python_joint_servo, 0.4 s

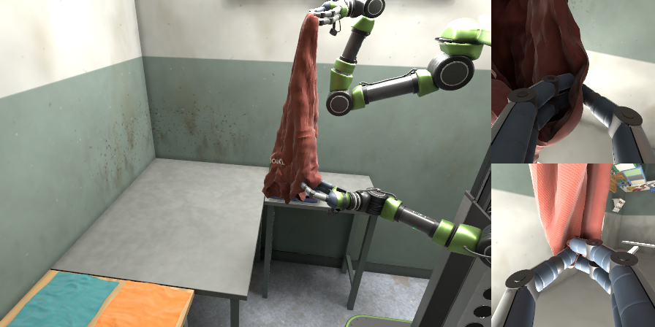R joints 9 62 133 21 -109 -99, 572 -141 1738, 62 75 -22, -78 61 -13, 0, tips 0 -4 144, 12 5 147, -12 7 146. L joints -34 -14 108 -97 -54 6, 552 46 1225, 92 -35 16, 35 94 2, 0, tips 0 9 147, 12 -7 148, -12 -6 147. Torso joints 837. Base. Camera 638 955 1760, 12 -88 -46, -99 -14 2
right.servo_j([0.151, 1.086, 2.319, 0.359, -1.901, -1.721])
right.gripper.move(0.000)
right.move_thumb(0.000, -0.004, 0.144)
right.move_index(0.012, 0.005, 0.147)
right.move_middle(-0.012, 0.007, 0.146)
left.servo_j([-0.602, -0.247, 1.880, -1.688, -0.945, 0.109])
left.gripper.move(0.000)
left.move_thumb(0.000, 0.009, 0.147)
left.move_index(0.012, -0.007, 0.148)
left.move_middle(-0.012, -0.006, 0.147)
torso.move(0.837)
base.move(0.000, 0.000, 0.000)

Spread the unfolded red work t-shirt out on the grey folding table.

right.servo_j([0.222, 1.060, 2.318, 0.384, -1.909, -1.775])
right.move_thumb(0.000, 0.024, 0.125)
right.move_index(0.012, -0.020, 0.132)
right.move_middle(-0.012, -0.017, 0.133)
left.servo_j([-0.596, -0.242, 1.951, -1.562, -1.067, -0.098])
left.move_thumb(0.000, -0.026, 0.124)
left.move_index(0.012, 0.020, 0.132)
left.move_middle(-0.012, 0.020, 0.132)
